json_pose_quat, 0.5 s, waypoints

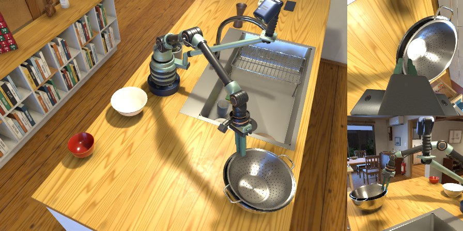R 357 503 1079, 18 25 -95, 55 78 31, 14. Camera 999 521 1968, -59 -28 -76, -42 91 -1
{"arm": {"position": [0.357, 0.503, 1.079], "rotation": [0.047, 0.301, 0.941, 0.147], "gripper": 0.014}}

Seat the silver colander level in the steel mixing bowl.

{"arm": {"position": [0.363, 0.510, 1.084]}}
